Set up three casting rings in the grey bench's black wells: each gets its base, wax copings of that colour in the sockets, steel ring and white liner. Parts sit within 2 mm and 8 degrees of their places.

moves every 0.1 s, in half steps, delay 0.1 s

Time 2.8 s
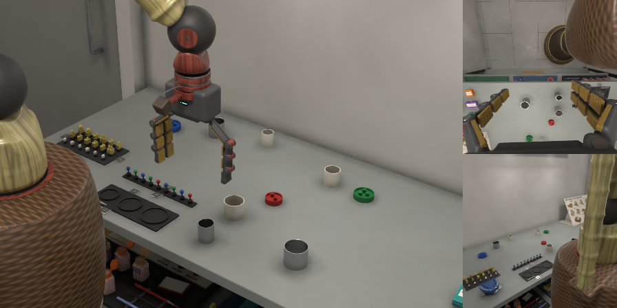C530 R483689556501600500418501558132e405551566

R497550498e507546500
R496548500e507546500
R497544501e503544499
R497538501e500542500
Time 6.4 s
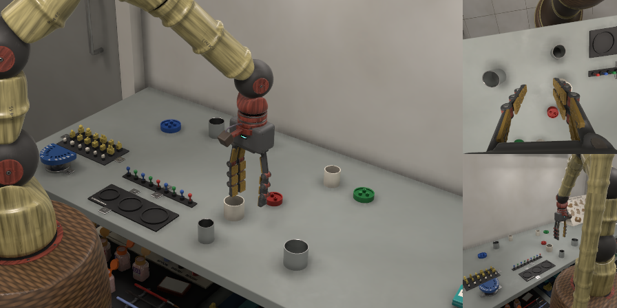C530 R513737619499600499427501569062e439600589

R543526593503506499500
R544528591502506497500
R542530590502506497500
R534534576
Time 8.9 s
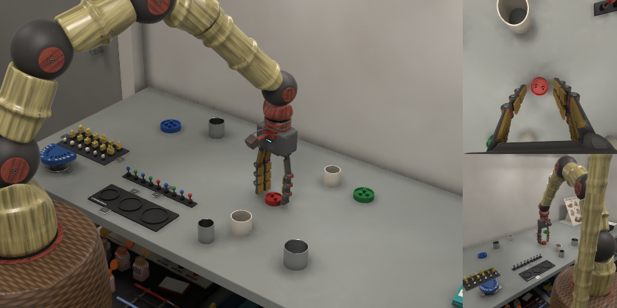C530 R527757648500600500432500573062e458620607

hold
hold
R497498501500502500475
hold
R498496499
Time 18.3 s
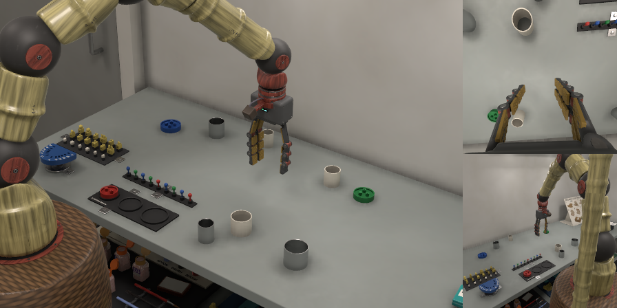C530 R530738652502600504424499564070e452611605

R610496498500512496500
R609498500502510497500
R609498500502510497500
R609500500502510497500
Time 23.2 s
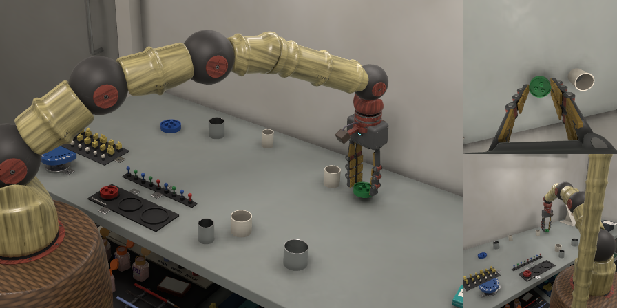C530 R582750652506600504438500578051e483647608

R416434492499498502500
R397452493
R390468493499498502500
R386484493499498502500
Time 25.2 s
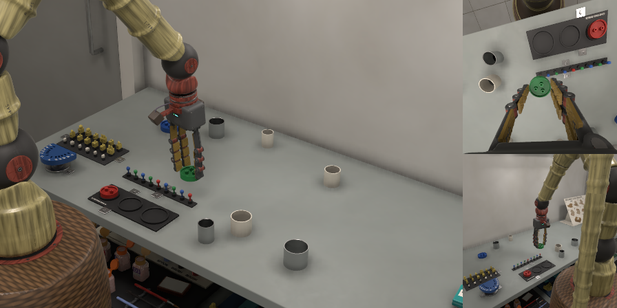C530 R470737644506600505432501574051e412592590

R390506490
R393518492501498503500
R400534492501498503500
R423550492
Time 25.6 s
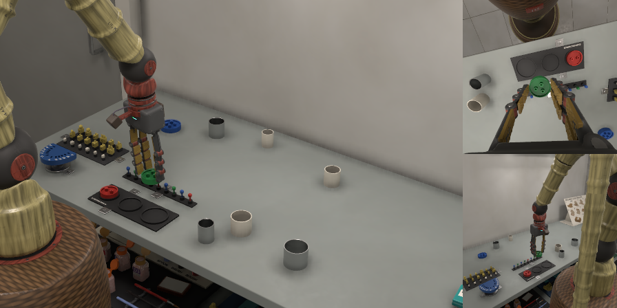C530 R447740642506600505431501573051e403590586

R452558495501498503500
R479552497
R494536499
R499516497
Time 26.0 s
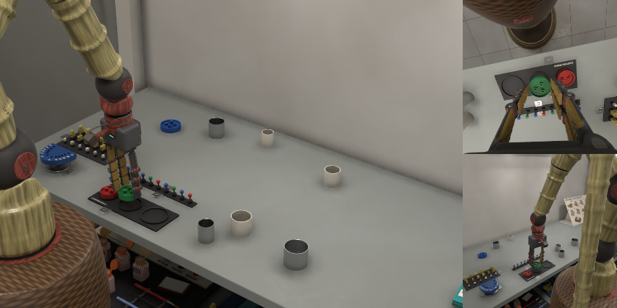C530 R438751642505600505431500572051e405594593

hold
hold
hold
hold
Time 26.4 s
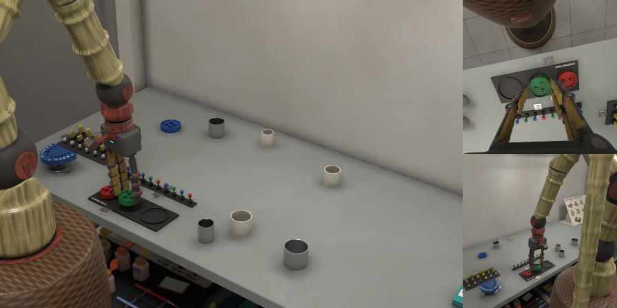C530 R438753642505600505431500572051e406594593

R503498499
R504500498
hold
R502498497
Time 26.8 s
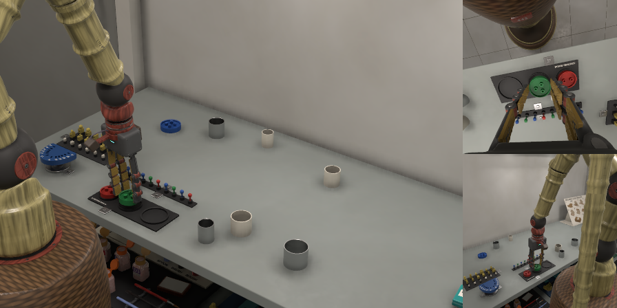C530 R438753642505600505431500572051e406595593

hold
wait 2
R500500496500498500500
R500502496
R500506496
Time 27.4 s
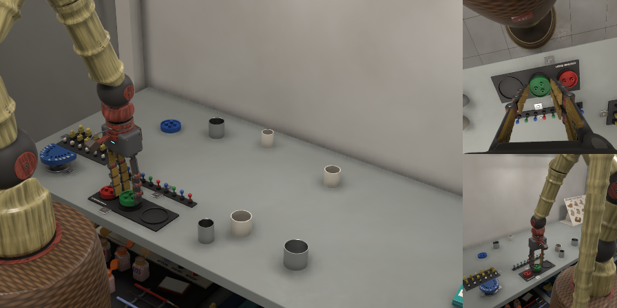C530 R439754642505600505430500571051e406595594

R499506497
R499508497
R501508498
hold
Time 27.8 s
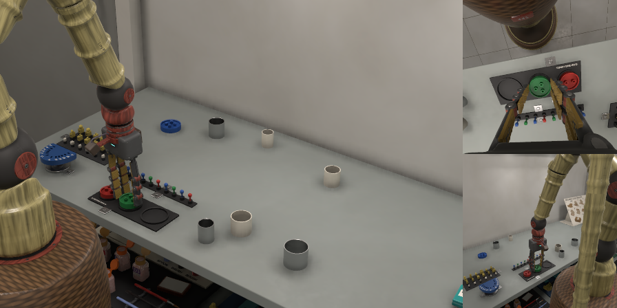C530 R438756641505600505430500572051e407596595

hold
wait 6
R499498497500500500510
R499498497501500498508
hold
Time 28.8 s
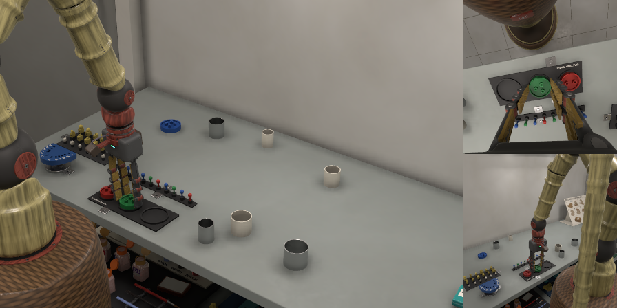C530 R438756641505600505430500572051e407596595

R502498497500500500500
hold
R501496498
hold
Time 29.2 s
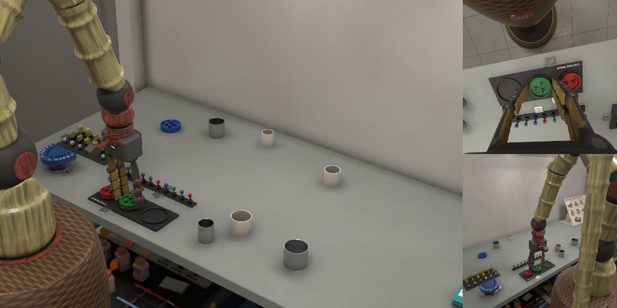C530 R439756641505600505430500572059e407596595

hold
hold
R499484497
R500468500500500500519
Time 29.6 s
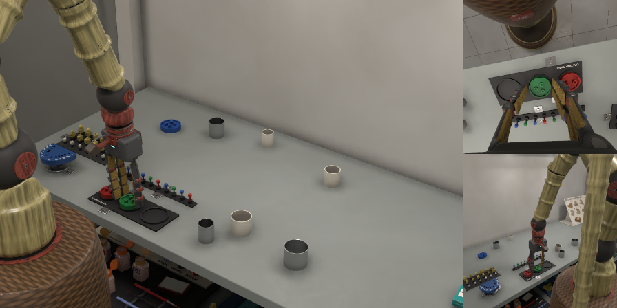C530 R438756641505600505430500572059e407596595

R503448514
R508438530499498502500
R513442564
R519460590499496502500
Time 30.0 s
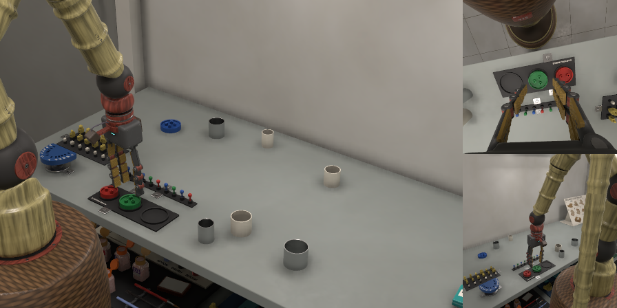C530 R439747645505600505430500571064e404592591

R520480607499496502500
R519490609499498502500
R518496606499498502500
R519496605501496503500
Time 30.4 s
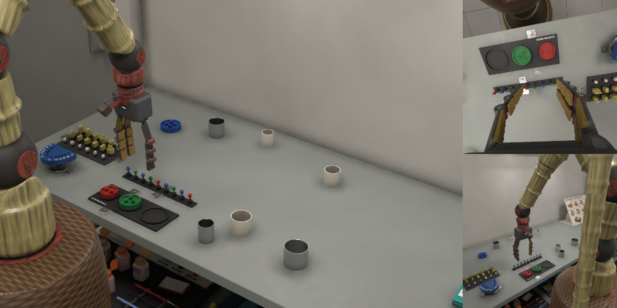C530 R443742666504600503428501570078e408594602

R521496606
R520496607502496501500
R520498607500496500500
R520498607
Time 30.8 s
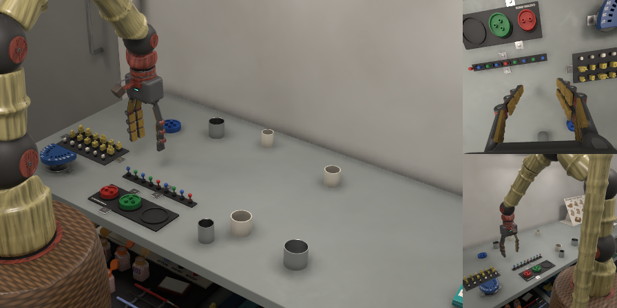C530 R447742692502600502426500568078e414603622

R520496607502498501500
R519496605501496503500
R521496606
R520500607502498501500
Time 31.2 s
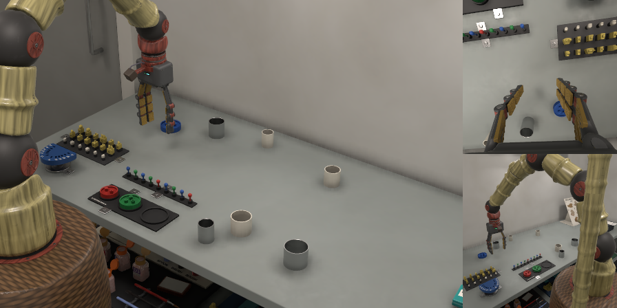C530 R451742712501600501425500566078e417610633

R518506606502496501500
R518516599500496500500
R516534579
R511546556502498501500
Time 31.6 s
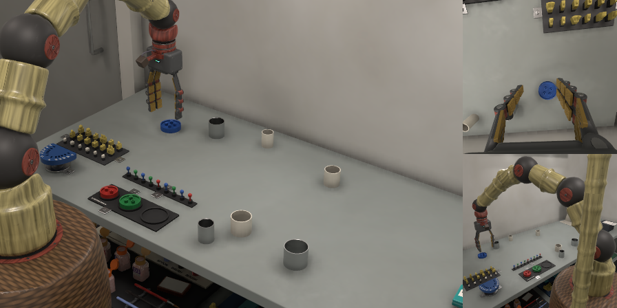C530 R455743735500600499423501564078e421624648

R505544526
R502530508
R499514497
hold
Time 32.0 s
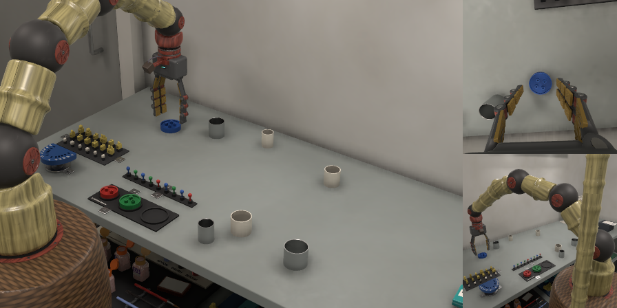C530 R457753743500600499423500564078e423634655

hold
hold
R499504497
R499512497
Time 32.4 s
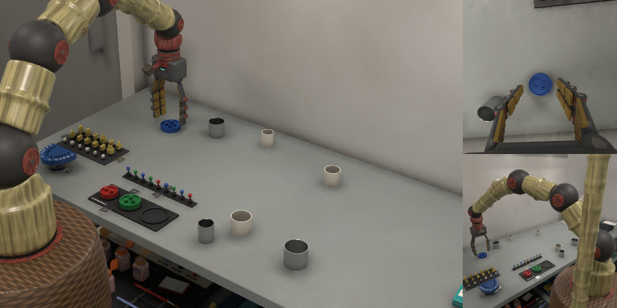C530 R457754743500600500423500564078e423635656

R498516496
R499514497
R499506497
hold
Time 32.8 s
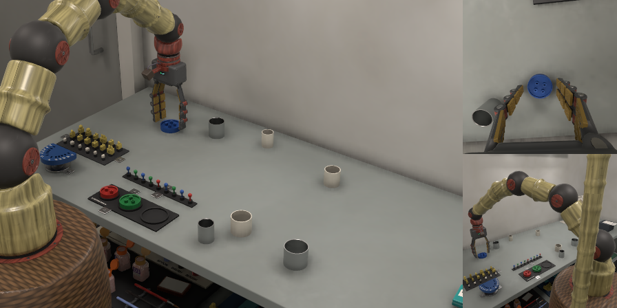C530 R456757743500600500423500564078e423636656

hold
R500496496500500500476
hold
hold
hold
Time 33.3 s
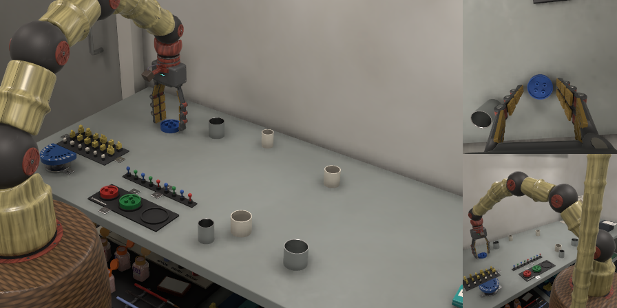C530 R456758743500600500423500564077e424637656

hold
hold
hold
hold
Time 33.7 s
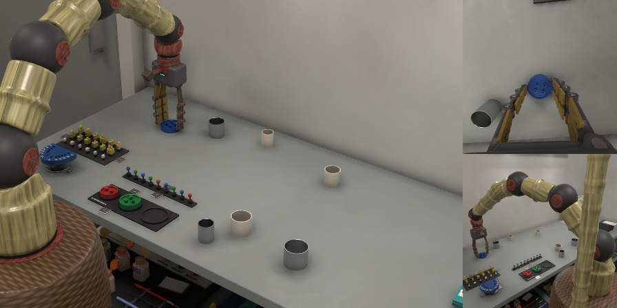C530 R456758743500600500423500564059e424637656

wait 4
R499494495
hold
R499494497
hold
hold
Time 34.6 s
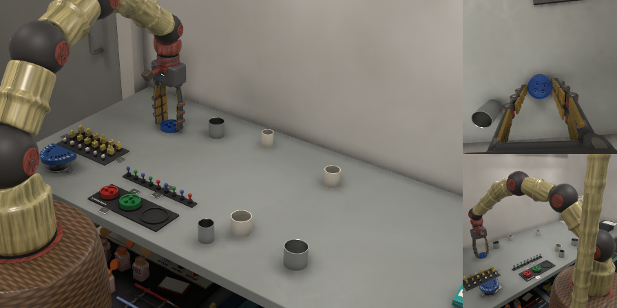C530 R456757743500600500423500564059e423636656

R500484496
R500470496500498500500
R499446486500492500500
R500432469500484500500
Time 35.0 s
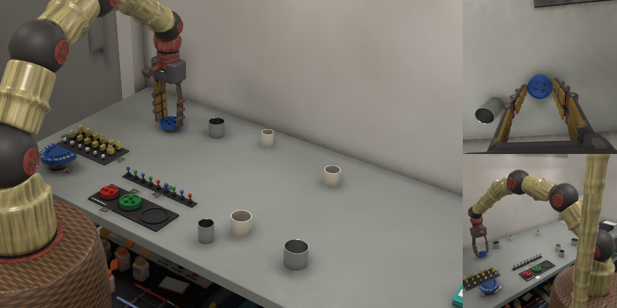C530 R456752742500600500421500562059e423633654

R501430440500478500500
R499442411500474500500
R499460392499472502500
R500474386499472502500
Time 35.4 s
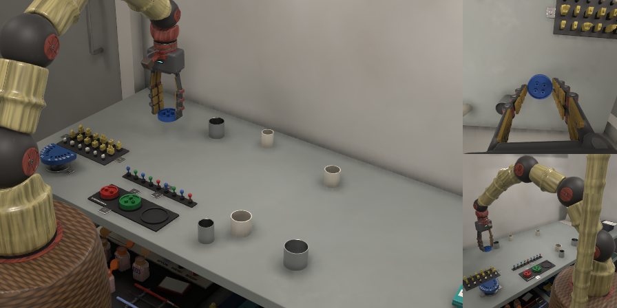C530 R456740726500600501411500547059e421617641

R498490385497474501500
R498496385497474501500
R499498385497472501500
R500496383497472501500
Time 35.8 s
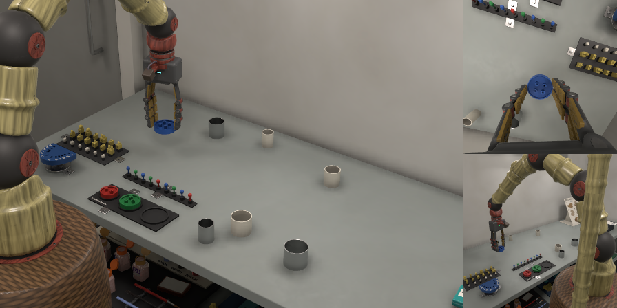C530 R455740705500600501405500531059e419609630

R500496383498474499500
R500496383500474500500
R500496383499472502500
R499496385497472501500
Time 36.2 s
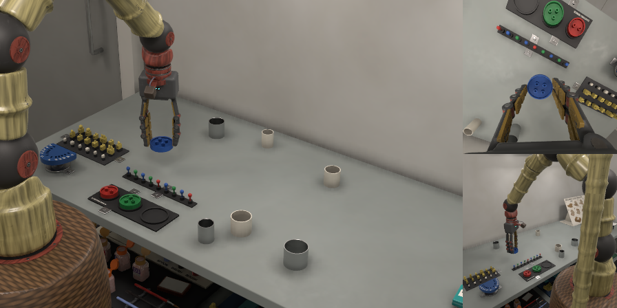C530 R455739678500600501400500508059e416598611

R498498385497472501500
R499498385498472499500
R500498383498474499500
R499502385497474501500
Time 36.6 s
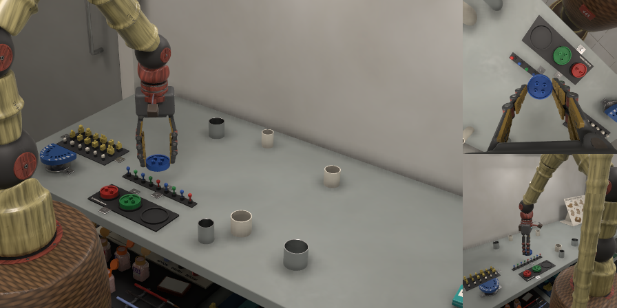C530 R455740654500600501401500488059e412593597

R499512388497474501500
R501526393497474501500
R501542417498476499500
R500554442498478499500
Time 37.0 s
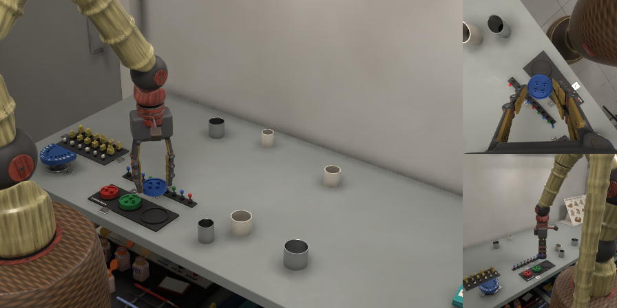C530 R454745633500600501405500470059e411592589

R500550469498484499500
R501536491500492500500
R501516498
hold
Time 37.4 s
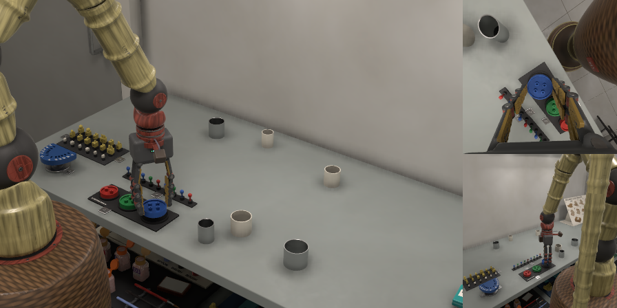C530 R455754630500600500407500463059e415595592

hold
hold
hold
hold
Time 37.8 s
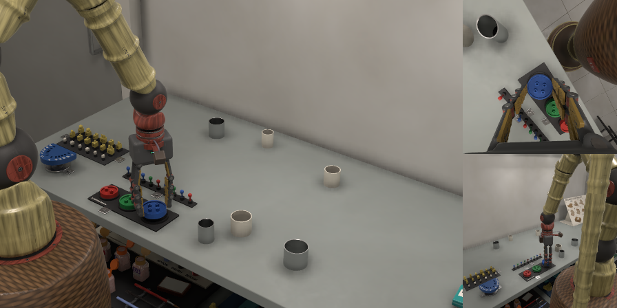C530 R454753629500600500407500463059e415595592

R500498500
R500498500
hold
R498498499
hold
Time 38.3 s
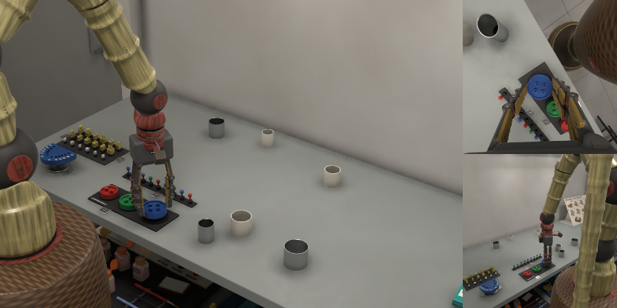C530 R455754630500600500407500463059e415595592

hold
R499498497
R500500496
R500504496
R501506498
R500508500
